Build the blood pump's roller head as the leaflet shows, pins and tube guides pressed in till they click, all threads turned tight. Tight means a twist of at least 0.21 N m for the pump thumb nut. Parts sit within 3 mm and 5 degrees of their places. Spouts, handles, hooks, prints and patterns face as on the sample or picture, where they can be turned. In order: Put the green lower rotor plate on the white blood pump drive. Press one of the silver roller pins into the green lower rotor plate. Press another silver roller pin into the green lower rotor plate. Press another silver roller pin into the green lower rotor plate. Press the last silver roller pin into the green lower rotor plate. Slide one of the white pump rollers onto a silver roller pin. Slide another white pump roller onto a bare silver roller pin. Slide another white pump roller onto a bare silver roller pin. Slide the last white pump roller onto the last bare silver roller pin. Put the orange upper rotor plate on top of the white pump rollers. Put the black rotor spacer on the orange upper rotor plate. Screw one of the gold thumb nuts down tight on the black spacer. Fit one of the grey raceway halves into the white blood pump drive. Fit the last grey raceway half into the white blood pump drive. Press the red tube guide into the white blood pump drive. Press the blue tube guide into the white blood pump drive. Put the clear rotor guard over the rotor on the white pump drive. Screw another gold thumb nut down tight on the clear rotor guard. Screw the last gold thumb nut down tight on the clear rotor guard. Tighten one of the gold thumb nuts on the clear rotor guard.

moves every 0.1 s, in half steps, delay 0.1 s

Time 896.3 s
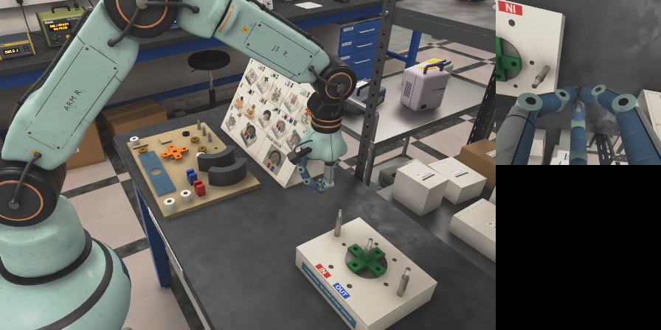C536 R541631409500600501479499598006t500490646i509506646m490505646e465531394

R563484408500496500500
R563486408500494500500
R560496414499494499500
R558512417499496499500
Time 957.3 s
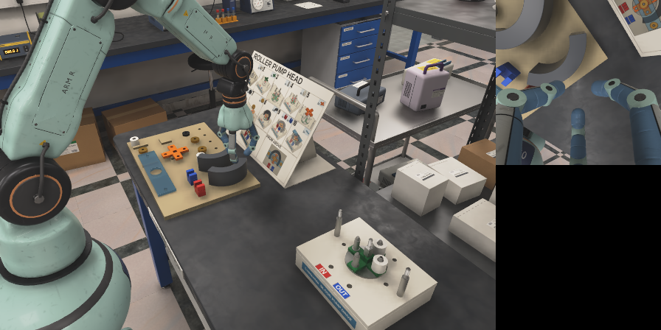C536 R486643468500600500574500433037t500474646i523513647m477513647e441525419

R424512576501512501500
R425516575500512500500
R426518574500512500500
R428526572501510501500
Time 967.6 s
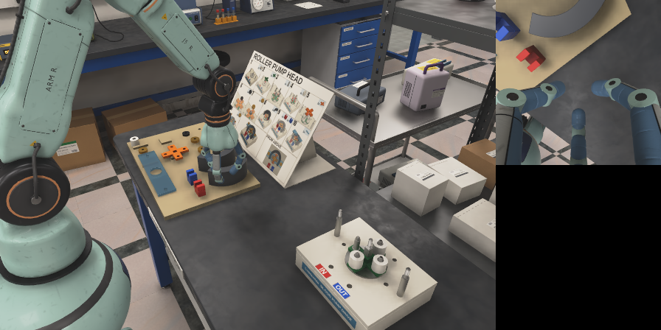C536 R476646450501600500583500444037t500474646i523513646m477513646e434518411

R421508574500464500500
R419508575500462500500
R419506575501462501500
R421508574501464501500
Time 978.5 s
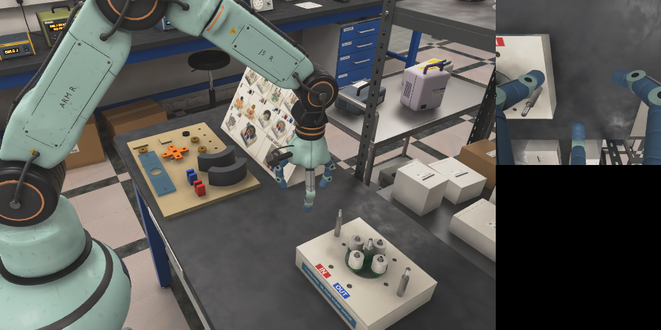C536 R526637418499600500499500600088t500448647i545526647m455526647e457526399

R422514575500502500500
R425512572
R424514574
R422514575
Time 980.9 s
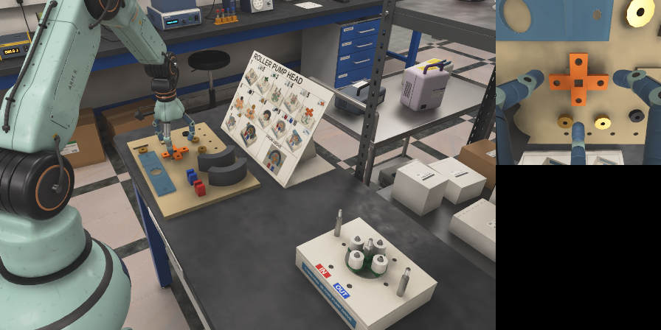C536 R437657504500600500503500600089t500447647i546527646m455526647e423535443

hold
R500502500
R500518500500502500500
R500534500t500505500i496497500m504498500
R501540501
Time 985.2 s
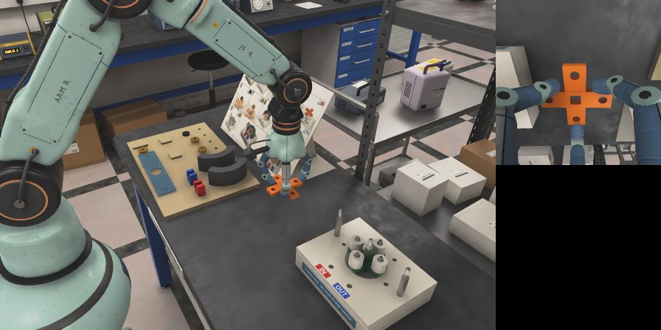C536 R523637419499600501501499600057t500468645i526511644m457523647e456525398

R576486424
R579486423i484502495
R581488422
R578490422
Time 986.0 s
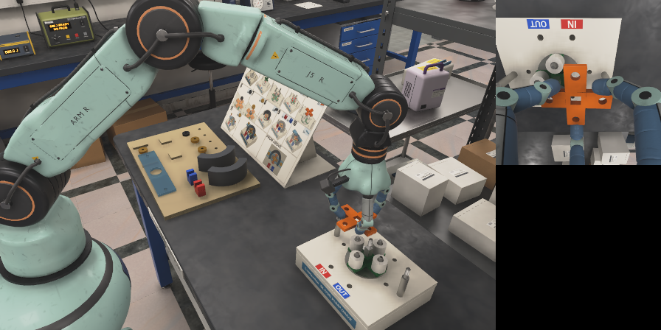C536 R556633386499600500499500600057t500468645i525512644m456522647e476542384

R519516482
Ri485498495
hold
Ri484499495m525483493
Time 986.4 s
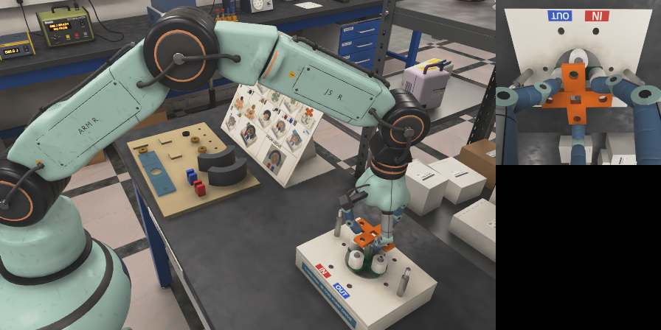C536 R560636382500600500499500600056t500468645i527509644m458524647e478544383

R500500500500500497500
R499502501501506493500
R496504504501510490500
R499504504500506492500i484500495
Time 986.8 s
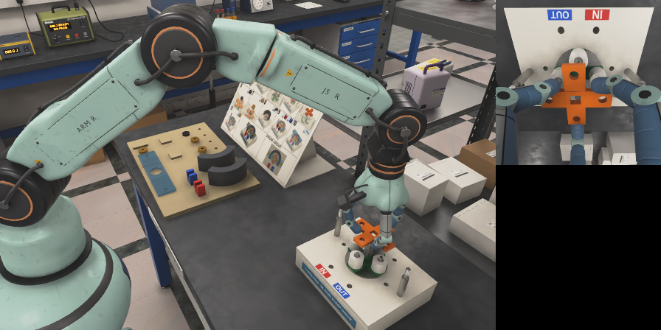C536 R560636383503600500502500600056t500468645i526510644m458523647e476542383

R500508503
R501512501
R500516500
R500520500i484500495m525483493
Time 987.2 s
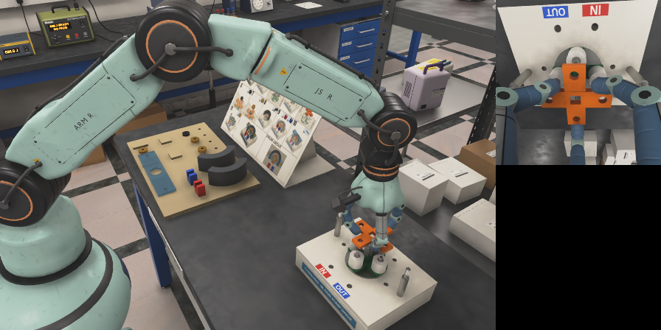C536 R560638383506600500503500600057t500468645i526510644m457523647e476542384

R499522501
R499520501
R500514500
R500506500
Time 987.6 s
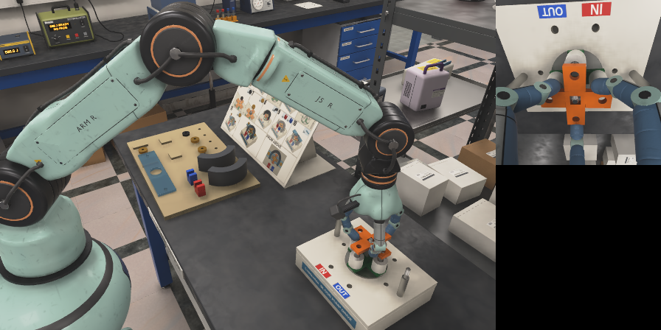C536 R559643383506600500503500600057t500468645i526511644m457522647e478544384

R500502500
hold
hold
R499500499500498500500
R499502499500494500500
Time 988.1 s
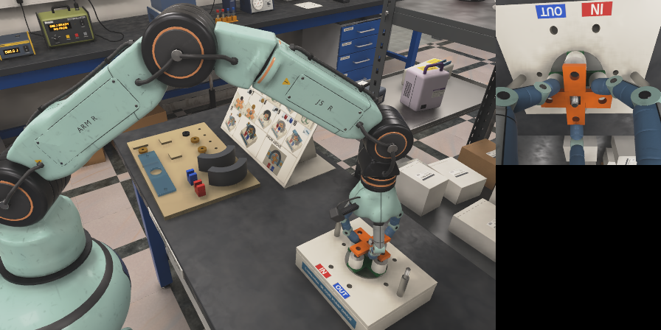C536 R559643383506600500503500600057t500468645i526511644m457522647e478544384

R499506499500494500500
R500508500
R500508500
R500506500i484501495m526483493
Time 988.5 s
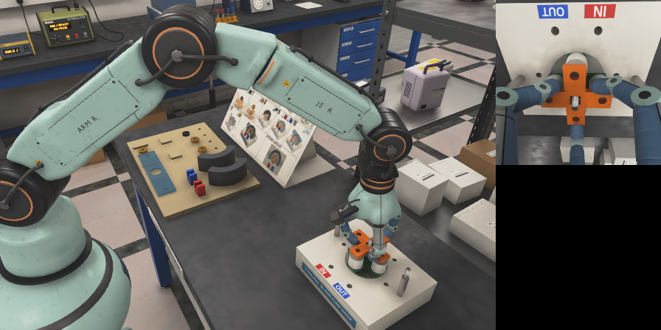C536 R559645383506600500500500600057t500468645i526511644m457522647e478544384

R500506500
hold
hold
hold
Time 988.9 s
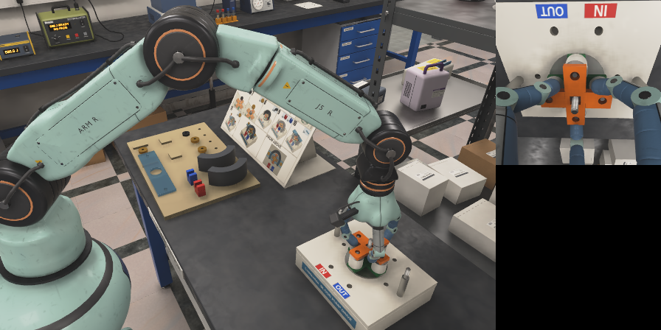C536 R559646383506600500500500600057t500467645i525511644m456522647e478544384

Rt500505499i492499498m514491498
Rt500499500i500499500m501500500
Rt500498500i502501500m498501500
Rt500496500i503503500m497502500
Rt500487501i514511501m492505500
Rt500482501i519515502m490507500
Rt500486501m495505500
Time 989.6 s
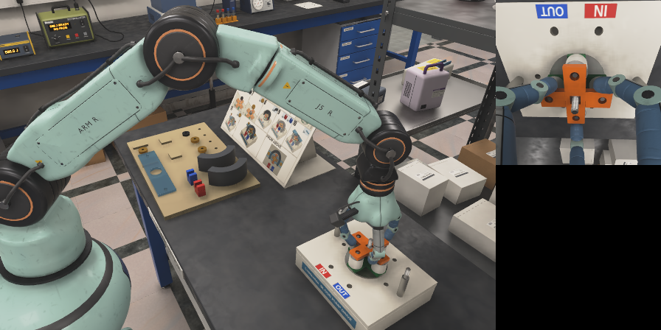C536 R559646383506600500500500600074t500458646i534516645m450526647e478544384

Rt500494501i507506501m502501500
Rm507497499
Rt500501500m509496500
Rm506497500
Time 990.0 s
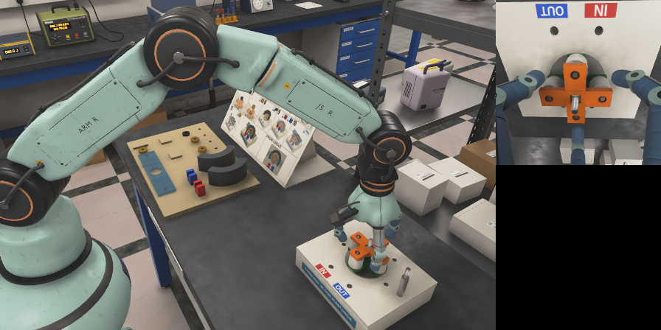C536 R559646383506600500500500600090t500448647i545525647m451528647e478544384

hold
R500498500
hold
hold
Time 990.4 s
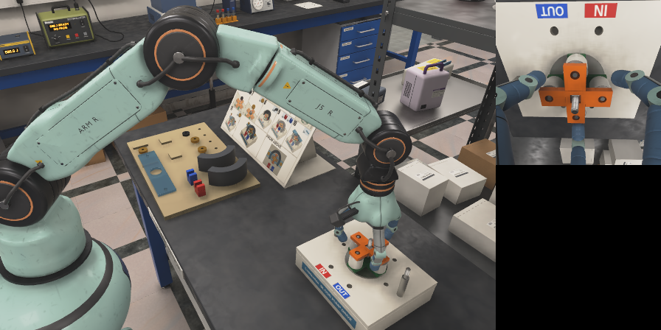C536 R559645383506600500500500600086t500449647i544525647m455526647e478544384

hold
hold
R500498500
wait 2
R500490500499500504500
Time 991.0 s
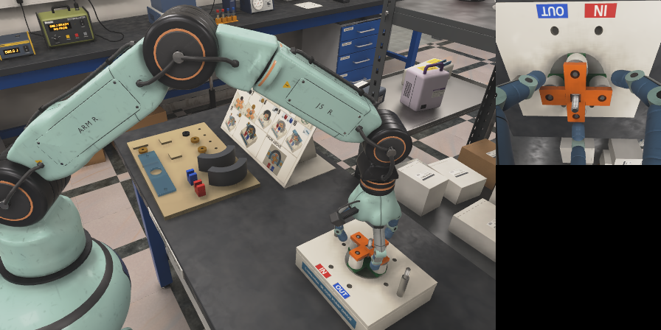C536 R559645383506600500500500600086t500449647i544525647m455526647e478544384

R500474500499500510500
R500472500502500510500
hold
hold
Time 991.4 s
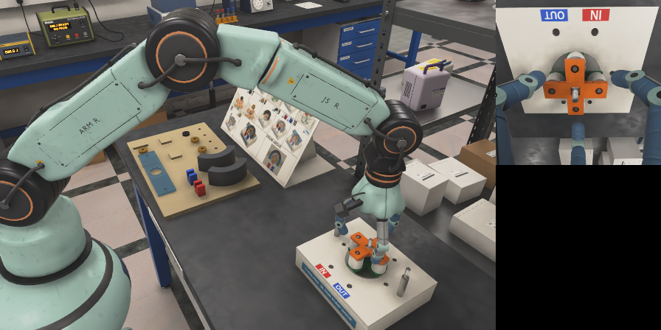C536 R559641383500600501500499600086t500449647i544525647m455526647e479545383

R500500500
hold
Rt500498500i501501500m499501500
Rt500490502i508505502m493504502
Rt500482503i517510502m483510502
Rt500474500i523513500m477513500
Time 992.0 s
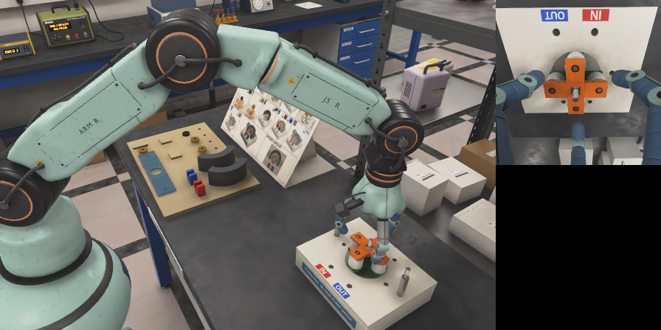C536 R559641383500600501500499600097t500443648i549528648m451528648e479545383

Rt500482499i519511498m481511498
Rt500487498
hold
Rt500497499
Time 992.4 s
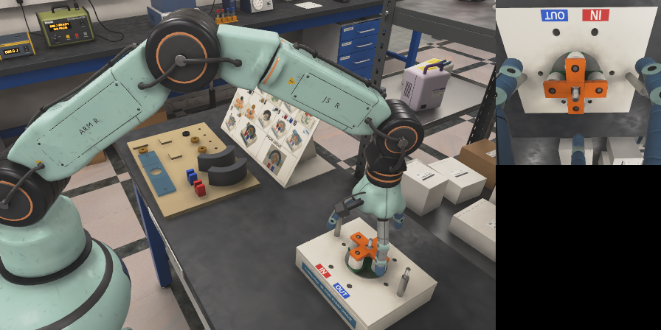C536 R559641383500600501500499600142t500420647i570540647m430540647e479545383

hold
R495494509t500512500i490494500m510494500
R481482526t500512500
R465480547t500511499i491495499m509495499
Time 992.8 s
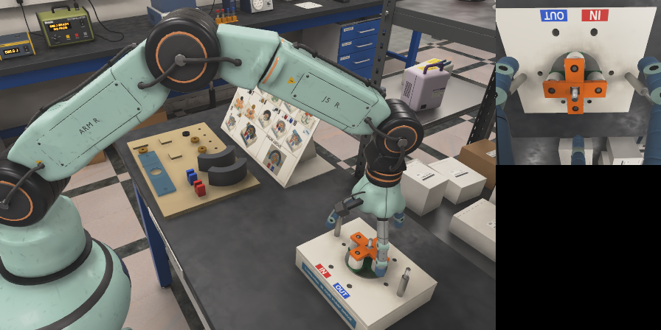C536 R558640384500600501500499600134t500425648i565537647m435537648e477543385

R450488563t500507499i491495499m508495499
R442496574t500506500i490495500m509495500
R439502580t500505500i489494500m510494500
R438506579499502501500t500506500i489494500m510494500
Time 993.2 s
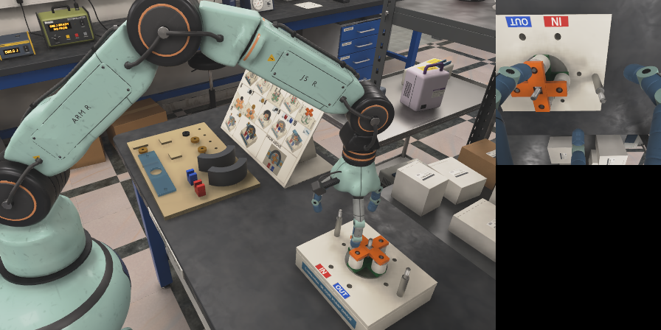C536 R547637399501600500500500600110t500435647i553531647m446531647e469535392

R439508577t500507500i490494500m510494500
R439508580t500508500i490494500m510494500
R438508582t500508500i490494496m510494497
R437508580501502501500t500508500i490494493m510494494
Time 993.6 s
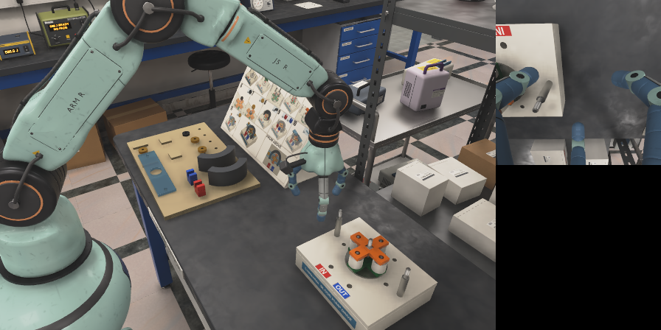C536 R534639416500600499501501600086t500444647i541524647m458524647e461530400

R437508580t500509500i488493487m510494490
R439508580t500509499i489494489m511494488
R438508582t500512493i490495493m510495491
R439508577500502500500t500512490i497498498m505498496
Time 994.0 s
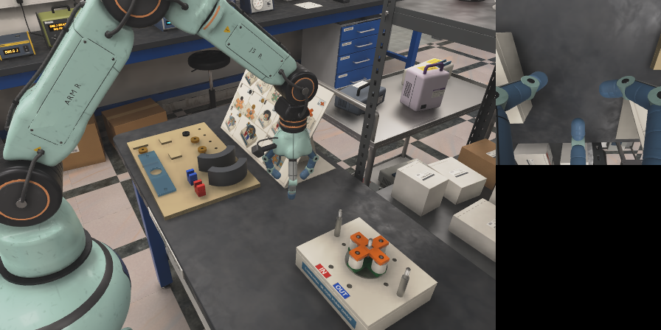C536 R520641434500600500502500600057t500455646i527516634m472516635e455527407

R439508577t500512488i497498500m503499499
R437508580501502501500t500511492m503498500
R441508579t500509496
R439510580t500499503i496497498m504497498
